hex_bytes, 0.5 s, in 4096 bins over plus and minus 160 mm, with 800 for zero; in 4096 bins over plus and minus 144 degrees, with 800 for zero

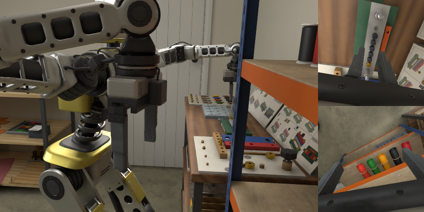R -33 178 432, 0 100 0, 33 0 94, 110. L 341 255 1197, 2 100 0, 99 -2 -12, 24. Base. Camera 399, 0 24 97, 100 -2 0

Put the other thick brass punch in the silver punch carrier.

80080080080080080000029C6968208027FD864C72800800800
